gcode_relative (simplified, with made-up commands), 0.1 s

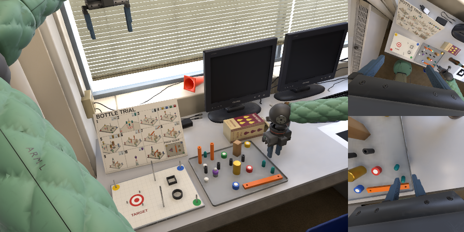R 640 -434 824, 1 1 -100, -14 -99 -1, 32. L 894 99 1417, 0 1 -100, 0 -100 -1, 110. Base. Camera 90 274 1585, 77 -34 -54, -46 -88 -10

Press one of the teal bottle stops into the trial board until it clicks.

T1 G91 G1 X1.7 Y1.8 Z0.1
T2 G91 G1 X3.3 Y3.4 Z-2.4 A-0.1 B0.1 C0.0 S110.0
M100 (base) 6.4 6.4 0.0
